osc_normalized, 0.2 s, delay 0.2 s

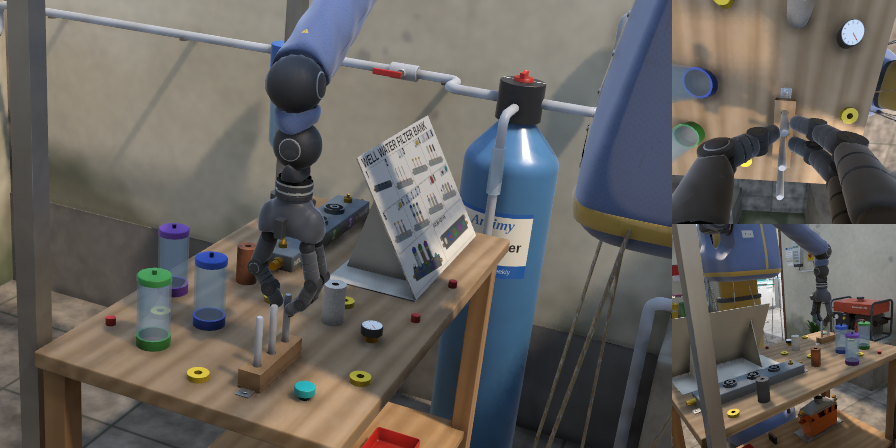R 606 98 114, 0 0 -100, -100 -2 0, 11, tips 0 -17 176, 15 16 178, -15 16 178. Base. Camera -21 1427 798, 36 -87 -35, -91 -41 8

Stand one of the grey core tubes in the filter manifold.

[-0.006, -0.003, -0.005, 0.000, 0.000, 0.000, 1.00, 0.000, 0.017, -0.003, 0.000, -0.018, -0.003, 0.000, -0.018, -0.003, 0.000, 0.000, 0.000]
